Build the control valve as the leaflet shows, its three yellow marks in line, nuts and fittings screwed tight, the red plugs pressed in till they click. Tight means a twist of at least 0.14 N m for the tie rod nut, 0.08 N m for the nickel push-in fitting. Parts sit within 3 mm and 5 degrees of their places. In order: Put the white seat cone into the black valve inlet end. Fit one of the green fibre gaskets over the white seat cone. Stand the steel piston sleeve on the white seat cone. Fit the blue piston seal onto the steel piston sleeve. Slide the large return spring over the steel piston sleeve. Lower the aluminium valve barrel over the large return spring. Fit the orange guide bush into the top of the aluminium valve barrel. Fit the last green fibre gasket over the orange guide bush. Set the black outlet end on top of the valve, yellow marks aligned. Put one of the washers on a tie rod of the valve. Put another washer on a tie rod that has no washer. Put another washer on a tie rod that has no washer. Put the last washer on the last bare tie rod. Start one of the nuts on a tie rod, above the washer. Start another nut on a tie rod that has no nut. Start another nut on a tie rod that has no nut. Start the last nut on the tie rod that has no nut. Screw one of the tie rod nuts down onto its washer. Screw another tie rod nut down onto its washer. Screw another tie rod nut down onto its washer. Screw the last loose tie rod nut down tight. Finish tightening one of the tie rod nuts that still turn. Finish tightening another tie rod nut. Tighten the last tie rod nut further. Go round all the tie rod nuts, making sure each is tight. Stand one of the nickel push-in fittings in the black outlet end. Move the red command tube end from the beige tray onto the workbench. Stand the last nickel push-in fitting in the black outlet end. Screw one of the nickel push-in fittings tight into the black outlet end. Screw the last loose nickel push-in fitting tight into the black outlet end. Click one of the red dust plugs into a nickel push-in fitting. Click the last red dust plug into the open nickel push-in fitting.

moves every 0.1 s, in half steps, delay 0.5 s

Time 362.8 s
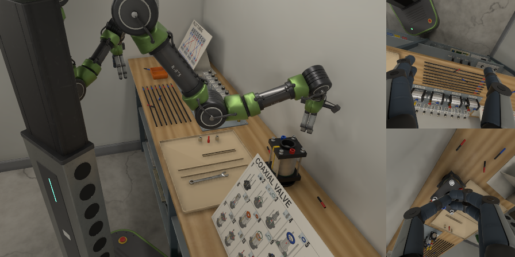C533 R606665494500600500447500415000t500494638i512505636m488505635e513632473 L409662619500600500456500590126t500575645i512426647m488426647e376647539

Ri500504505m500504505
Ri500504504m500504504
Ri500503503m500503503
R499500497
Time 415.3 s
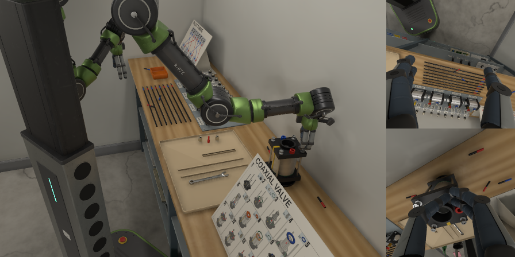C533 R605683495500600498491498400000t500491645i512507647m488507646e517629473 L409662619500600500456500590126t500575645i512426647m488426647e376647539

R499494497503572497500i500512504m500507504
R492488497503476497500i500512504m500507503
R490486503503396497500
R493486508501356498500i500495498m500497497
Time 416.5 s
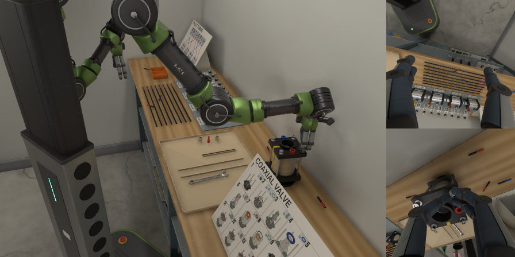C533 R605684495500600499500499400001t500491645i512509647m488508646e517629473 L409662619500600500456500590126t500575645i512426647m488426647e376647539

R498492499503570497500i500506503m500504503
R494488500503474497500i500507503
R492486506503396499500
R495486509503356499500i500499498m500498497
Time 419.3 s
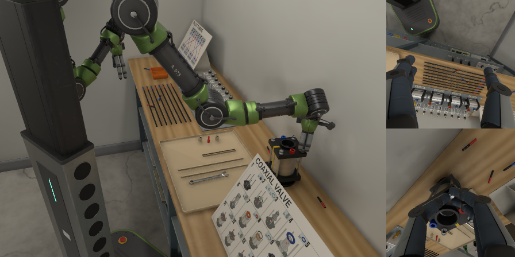C533 R606685494500600499465498406000t500491645i512506646m488508646e514631473 L409662619500600500456500590126t500575645i512426647m488426647e376647539

R495494509503340499500i500501497m500500498
R492506504503352497500i500499497
R492514497504432499500i500497498m500502501
R498516495503528499500i500498500
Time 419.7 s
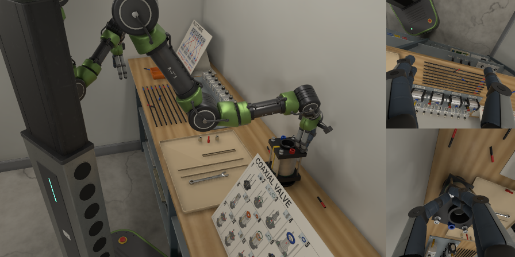C533 R606684494499600499429499429000t500491645i512507648m488508648e507635474 L410662619500600500456500590126t500575645i512426647m488426647e376647539

R503508499502606501500i500498501
R507502504500646500500i500498502m500502501
R506500502501662498500i500498502m500505502
R503500497501652496500i500500503m500507503
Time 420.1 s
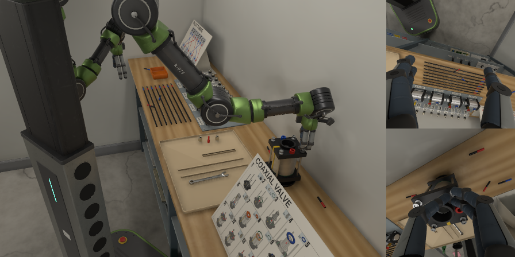C533 R605684495500600498492498400001t500491645i512510646m488507646e517629473 L409662619500600500456500590126t500575645i512426647m488426647e376647539

R498492499503572497500i500503503m500507503
R496484505503476497500i500506503m500508503
R492486504503396499500i500510503m500504502
R489490501503364499500i500511500m500498499
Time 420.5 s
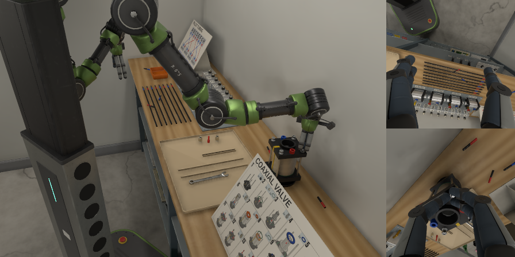C533 R606684495499600498455498411000t500491645i512506646m488506646e514631473 L409662619500600500456500590126t500575645i512426647m488426647e376647539

R492492499503388497500i500509499m500495498
R494494498i500501497m500494497
Ri500495498
R498496499502490501500i500493499m500498499
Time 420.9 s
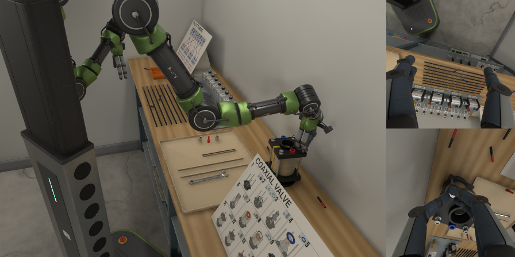C533 R606684494499600499424499435002t500491645i512505648m488513649e508635474 L410662619500600500456500590126t500575645i512426647m488426647e376647539

hold
R498498499
hold
R496500499500492500500
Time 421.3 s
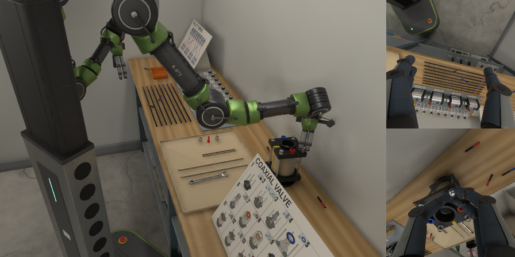C533 R605683495500600500476500403004t500491645i512514647m488509647e514631472 L409662619500600500456500590126t500575645i512426647m488426647e376647539

R496506501498450499500
R496512501498418499500
R498514499500462500500
R498516499502538501500i500500501
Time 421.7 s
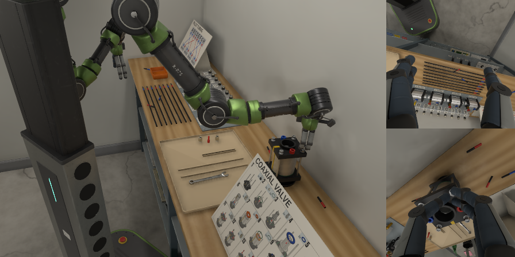C533 R605683495500600500479500402001t500491645i512509646m488508646e515630472 L409662619500600500456500590126t500575645i512426647m488426647e376647539

R504508501502610501500i500500501
R506502506500648500500m500500501
R505500504501662498500t500501501i500504503m500500502
R506494502501652496500i500505502
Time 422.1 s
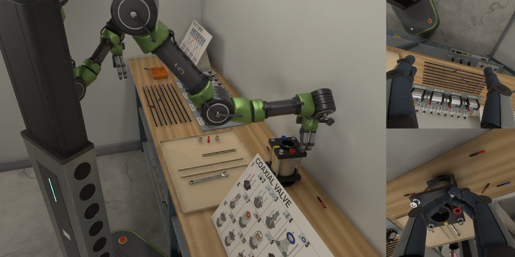C533 R605684495500600499503499400000t500491645i512508646m488508646e518628472 L409662619500600500456500590126t500575645i512426647m488426647e376647539

R501490498502570494500t500502501m500497500
R496484499503474497500i500503500m500494499
R494482504503396499500i500501499m500492497
R497484509503356499500t500499499i500496498m500499498
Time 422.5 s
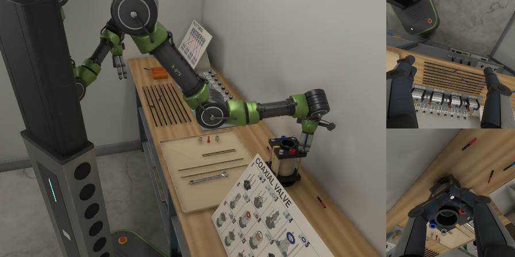C533 R606685494498600498455498411001t500490645i512507647m488509647e514631473 L409662619500600500456500590126t500575645i512426647m488426647e376647539

R496496507503340499500i500497499m500502499
R491508501504350499500
R492514497504430499500
R495516496504526499500m500502501
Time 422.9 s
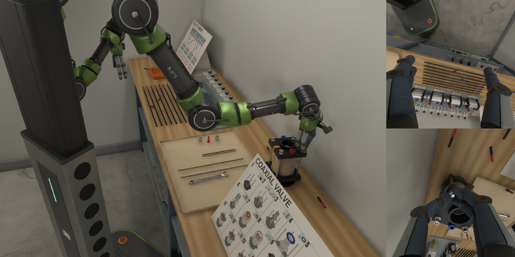C533 R606684494499600499429498430000t500492646i512511648m488507648e508635474 L409662619500600500456500590126t500575645i512426647m488426647e376647539

R500512500502606501500m500505503
R504508506500646500500m500507504
R504504506500662500500
R504502501503652499500m500508505
